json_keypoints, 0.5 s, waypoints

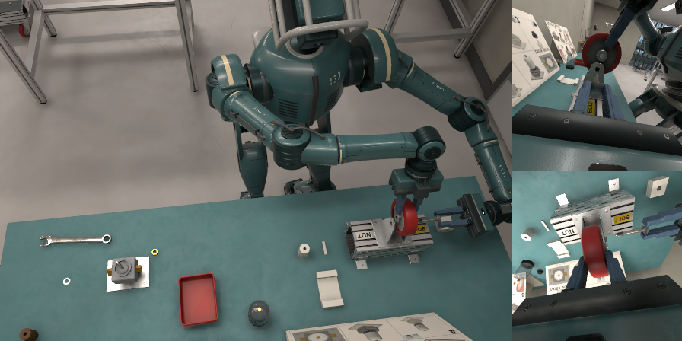R 477 153 233, 34 -5 -94, 14 99 0, 32. L 508 268 159, -13 -99 0, -99 13 0, 22. Base. Camera 778 -345 1204, -45 14 -88, 25 97 2
{"right": {"points": [436.4, 158.1, 346.0, 473.5, 127.1, 233.2, 480.6, 178.3, 233.3]}, "left": {"points": [523.6, 387.4, 158.4, 486.8, 271.3, 158.8, 528.6, 265.7, 159.0]}, "base": [0.0, 0.0, 0.000]}

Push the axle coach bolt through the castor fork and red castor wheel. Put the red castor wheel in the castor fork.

{"right": {"points": [438.7, 156.1, 345.6, 478.2, 140.6, 232.9, 481.0, 160.4, 232.9]}, "left": {"points": [522.5, 385.3, 161.2, 496.7, 267.7, 161.7, 516.5, 265.0, 161.7]}}
